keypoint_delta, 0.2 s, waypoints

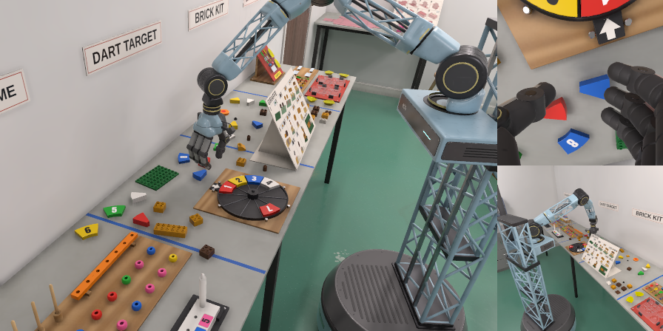R -90 745 1237, -1 100 -1, -67 -1 -74, 56, tips 0 -41 176, 30 39 178, 0 39 178, -30 39 178. Base. Camera 826, 3 53 85, 100 -6 0

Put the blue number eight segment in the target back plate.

R456500543515501487480500516t500500500i500500501m500500500r500501501 B500500500
